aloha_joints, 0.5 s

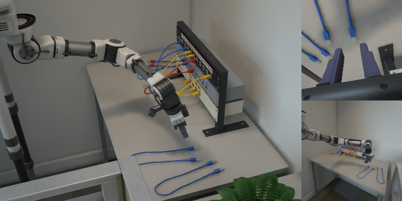R joints -9 73 87 89 -56 -85 -70, 759 -344 101, 32 -6 -94, 16 99 -1, 28. Torso joints 680. Base. Camera 298 -1448 1111, 23 78 -58, 95 -31 -4
[-0.150, 1.281, 1.526, 1.547, -0.969, -1.486, -1.230, 0.26, 0.680, 0.000, 0.000, 0.000]

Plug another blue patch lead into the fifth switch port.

[-0.150, 1.251, 1.549, 1.524, -0.925, -1.441, -1.216, 0.26, 0.680, 0.000, 0.000, 0.000]
